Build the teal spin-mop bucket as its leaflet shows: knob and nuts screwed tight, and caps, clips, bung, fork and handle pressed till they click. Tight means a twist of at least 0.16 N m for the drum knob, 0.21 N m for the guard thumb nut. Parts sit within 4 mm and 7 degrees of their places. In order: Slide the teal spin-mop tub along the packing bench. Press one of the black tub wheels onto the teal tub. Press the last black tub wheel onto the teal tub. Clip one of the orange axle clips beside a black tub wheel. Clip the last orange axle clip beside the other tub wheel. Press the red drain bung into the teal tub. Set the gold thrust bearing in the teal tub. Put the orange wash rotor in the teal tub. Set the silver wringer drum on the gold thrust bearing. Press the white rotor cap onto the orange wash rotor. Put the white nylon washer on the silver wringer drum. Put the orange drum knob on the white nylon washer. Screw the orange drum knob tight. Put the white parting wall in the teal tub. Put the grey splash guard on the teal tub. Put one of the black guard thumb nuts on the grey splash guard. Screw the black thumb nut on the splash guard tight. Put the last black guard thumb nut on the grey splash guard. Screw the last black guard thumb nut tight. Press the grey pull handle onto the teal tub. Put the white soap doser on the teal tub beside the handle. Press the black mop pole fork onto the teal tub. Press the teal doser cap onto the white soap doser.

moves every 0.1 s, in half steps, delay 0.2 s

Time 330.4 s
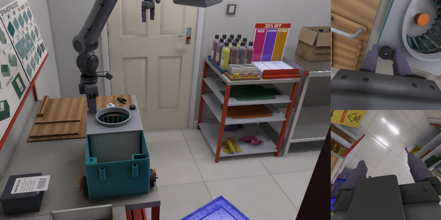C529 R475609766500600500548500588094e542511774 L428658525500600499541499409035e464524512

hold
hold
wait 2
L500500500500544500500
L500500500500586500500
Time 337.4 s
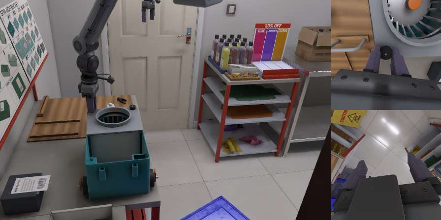C529 R475609766500600500548500588094e542511774 L428658525500600500488500401026e464523512

L500500500499602499500
L500500500499602499500
L500500500500600500500
L500500500500600500500
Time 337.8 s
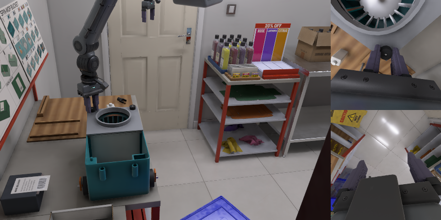C529 R475609766500600500548500588094e542511774 L428658525500600500422500438026e464523512

L500500500499602499500
L500500500499602499500
L500500500499600499500
L500500500499600499500
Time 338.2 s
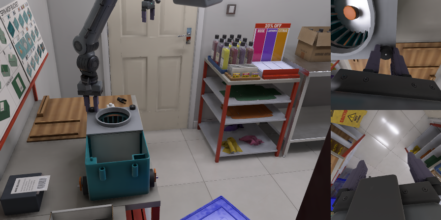C529 R475609766500600500548500588094e542511774 L428659525500600500401500511026e464523512

L500500500499602499500
L500500500499602499500
L500500500499600499500
L500500500499600499500
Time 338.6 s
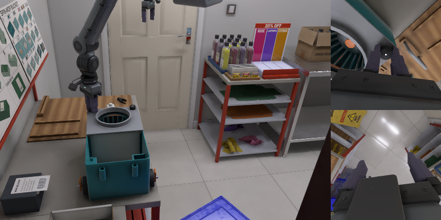C529 R475609766500600500548500588094e542511774 L428659525500600500437500577026e464523512

L500500500499602499500
L500500500499602499500
L500500500500600500500
L500500500500600500500
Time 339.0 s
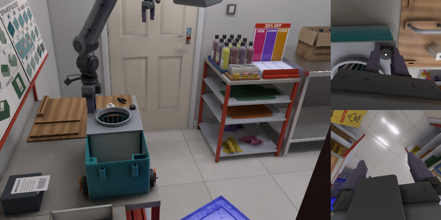C529 R475609766500600500548500588094e542511774 L428659525500600500509500600026e464524512

L500500500500600500500
L500500500500602500500
L500500500500602500500
L500500500500602500500
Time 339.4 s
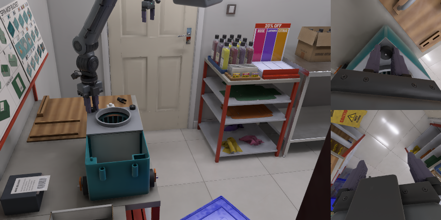C529 R475609766500600500548500588094e542511774 L428659525500600500576500565026e464524512

L500500500500600500500
L500500500500594500510
L500500500500558500509
L500500500500512500500
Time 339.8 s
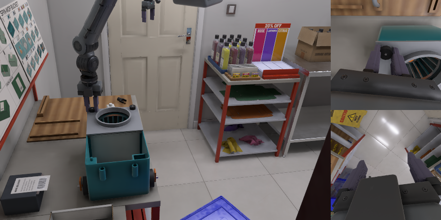C529 R475609766500600500548500588094e542511774 L428659525500600500600500493026e464524513

L500500500500458500500
L500500500500412500500
L500500500500394500500
L500500500500392500500
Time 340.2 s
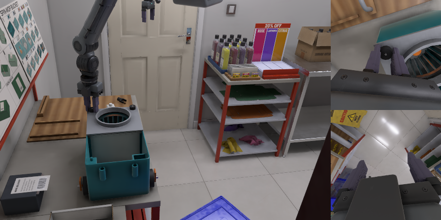C529 R475609766500600500548500588094e542511774 L428659525500600500598500482026e464524513

L500500500500392500500
L500500500499390501500
L500500500499390501500
L500500500500392500500
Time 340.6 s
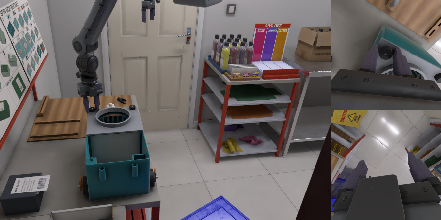C529 R475609766500600500548500588094e542511774 L429659525500600500580500559035e464524513

L499500499500392500500
L500500500500392500500
L500500500500390500500
L500500500500390500500
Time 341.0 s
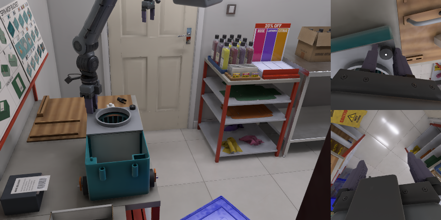C529 R475609766500600500548500588094e542511774 L428659525500600500509500600035e464524513

L500500500500392500500
L500500500500392500500
L500500500499392501500
L500500500499390501500
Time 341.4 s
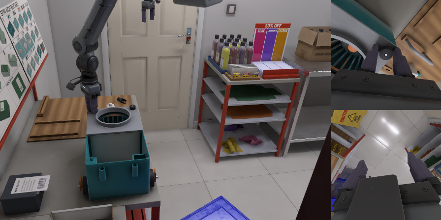C529 R475609766500600500548500588094e542511774 L428659525500600500432500573035e464524513

L500500500500392500500
L500500500500392500500
L500500500500392500500
L500500500500392500500
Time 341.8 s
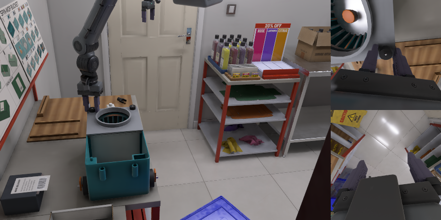C529 R475609766500600500548500588094e542511774 L428659525500600500400500499035e464524512

L500500500500390500500
L500500500500390500500
L500500500500392500500
L500500500500392500480
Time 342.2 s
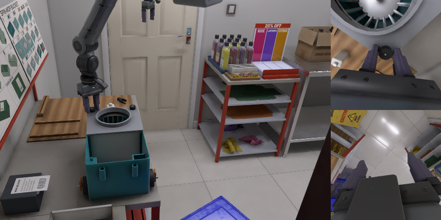C529 R475609766500600500548500588094e542511774 L428659525500600500434500425035e464524512

L500500500500390500500
L500500500500398500500
L500500500500438500500
hold
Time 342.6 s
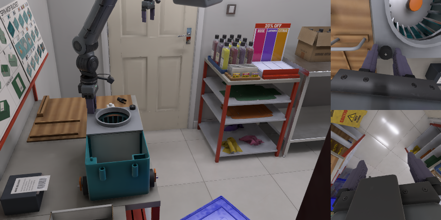C529 R475609766500600500548500588094e542511774 L428659525500600500512500401035e464524512

hold
hold
hold
hold
L500500500500546500500
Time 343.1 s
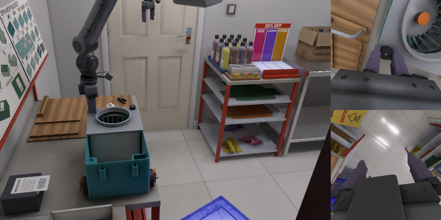C529 R475609766500600500548500588094e542511774 L428659525501600500538500408026e464524512

L500500500500592500500
L500500500500608500500
L500500500500608500500
L500500500500608500500
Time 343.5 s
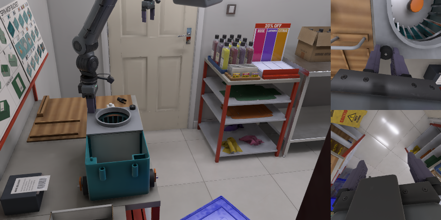C529 R475609766500600500548500588094e542511774 L428659525500600500494500400026e464524513

L500500500500610500500
L500500500500608500500
L500500500500608500500
L500500500500608500500
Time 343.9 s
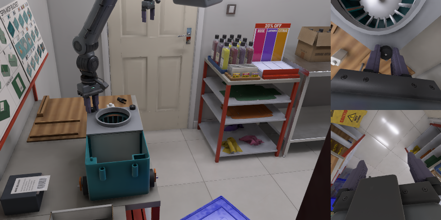C529 R475609766500600500548500588094e542511774 L428659525500600499422500438026e464524513

L500500500500610500500
L500500500500610500500
L500500500500608500500
L500500500499608499500
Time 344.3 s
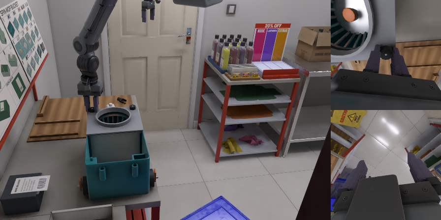C529 R475609766500600500548500588094e542511774 L428659525500600500401500516026e464524513

L500502500499608499500
L499502499499608499500
L499502499499608499500
L500502500499610499500
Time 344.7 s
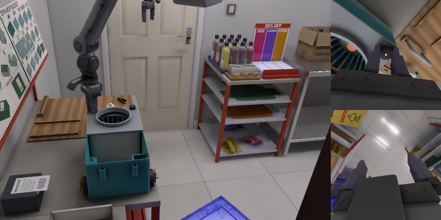C529 R475609766500600500548500588094e542511774 L429659525499600500445500584026e464524513

L500502500499608499500
L500502500499608499500
L500502500499610499500
L500502500500608500500
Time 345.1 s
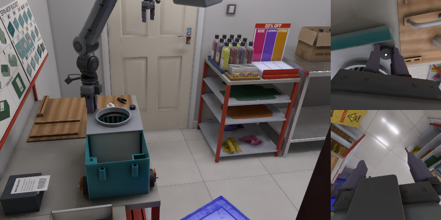C529 R475609766500600500548500588094e542511774 L429659525500600500526500597026e464524513

L500502500500608500500
L500502500500608500500
L500502500500610500500
L500502500500610500500
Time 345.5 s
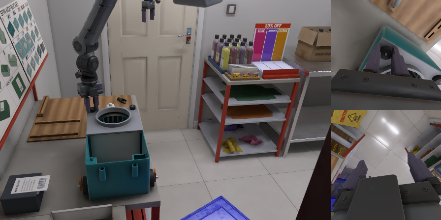C529 R475609766500600500548500588094e542511774 L429659525500600500589500546026e464524513

L500502500500602500510
L500502500500562500509
L500502500500514500500
L500502500500456500500
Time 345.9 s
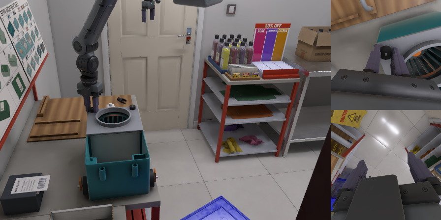C529 R475609766500600500548500588094e542511774 L428659525500600500596500471026e464524513

L500500500500412500500
L500498500500394500500
L500500500499392501500
L500500500499392501500
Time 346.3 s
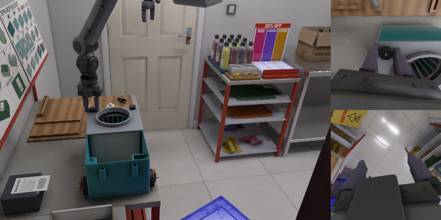C529 R475609766500600500548500588094e542511774 L428659525500600500599500512035e464524513

L501500501500390500500
L500500500500390500500
L500500500500392500500
L500500500500392500500
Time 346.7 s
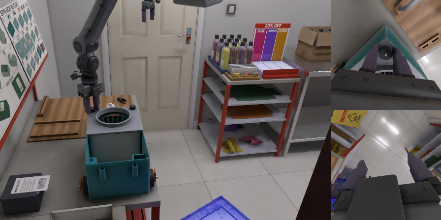C529 R475609766500600500548500588094e542511774 L429659525500600500557500582035e464524513

L499500499500390500500
L500500500499392501500
L500500500499392501500
L500500500500392500500
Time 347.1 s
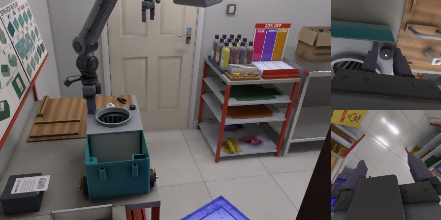C529 R475609766500600500548500588094e542511774 L428659525500600500477500597035e464524513

L500500500500390500500
L500500500500390500500
L500500500500392500500
L500500500500392500500
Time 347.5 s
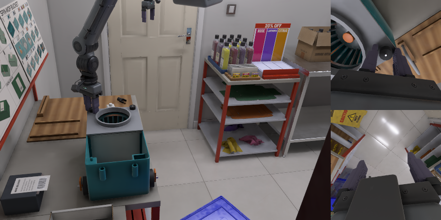C529 R475609766500600500548500588094e542511774 L428659525500600500412500548035e464524513

L500500500500392500500
L500500500499392501500
L500500500499390501500
L500500500500390500500
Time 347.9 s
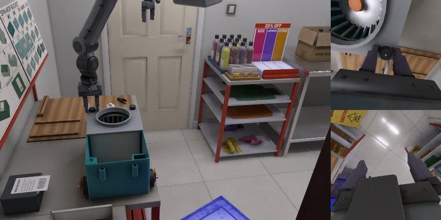C529 R475609766500600500548500588094e542511774 L428659525500600500405500468035e464524513

L500500500500392500480
L500500500500392500500
L500500500500400500500
L500500500500438500500
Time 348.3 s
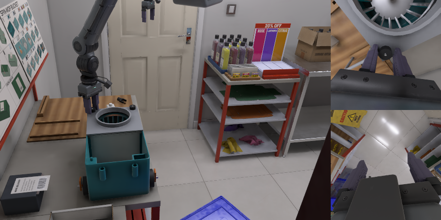C529 R475609766500600500548500588094e542511774 L428659525500600499461499408035e464524513

hold
hold
hold
hold
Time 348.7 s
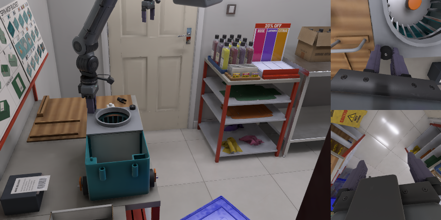C529 R475609766500600500548500588094e542511774 L428659525500600499497499400025e464524513

hold
L500500500501544501500
L500500500501588501500
L500500500501604501500
L500500500503606500500
L500500500501604499500
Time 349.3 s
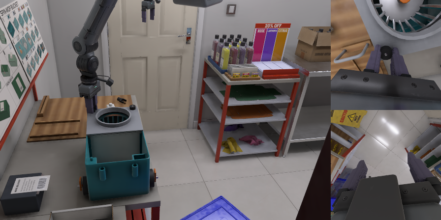C529 R475609766500600500548500588094e542511774 L428659525500600499465499406025e464524513

L500500500501600499500
L500500500501574499500
L501500499501548499500
L501500499501538499500
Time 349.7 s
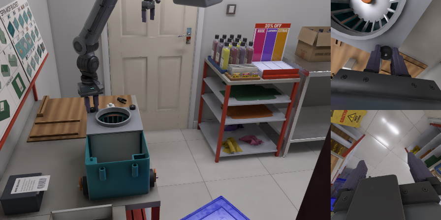C529 R475609766500600500548500588094e542511774 L428659525500600499409499459025e464524513

L500500500501534499500
L500500500501534499500
L500500500501540499500
L500500500501564499500
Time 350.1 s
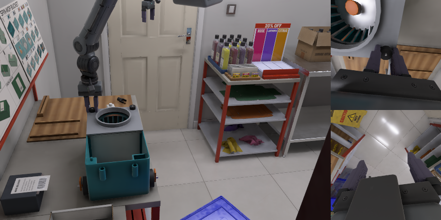C529 R475609766500600500548500588094e542511774 L428659525499600499400499491025e464524513

L500500500500590497500
L500500500500602497500
L500500500500604497500
L500500500500604497500
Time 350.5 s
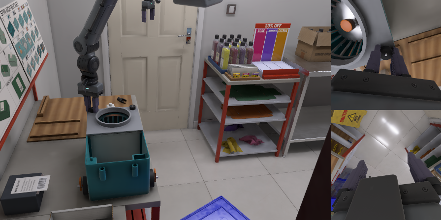C529 R475609766500600500548500588094e542511774 L428659525499600500408499539025e464524513

L500500500499602499500
L500500500499586499500
L500500500499568499500
L500500500499560499500
